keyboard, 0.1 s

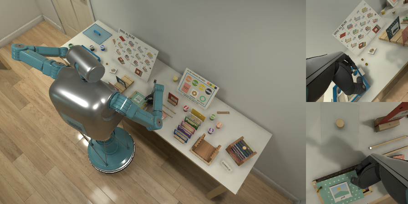R -35 1604 914, -79 61 12, 59 79 -17, 8, tips 15 35 124, 20 58 125, 4 59 125. L -546 1465 1172, 0 100 0, -74 0 -67, 16, tips 17 -25 107, 17 -68 108, 6 -44 74. Base. Camera 2438, 1 87 49, 100 -1 0

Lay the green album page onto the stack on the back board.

R> d5 r1 s4 l3 middle 0 -1 0
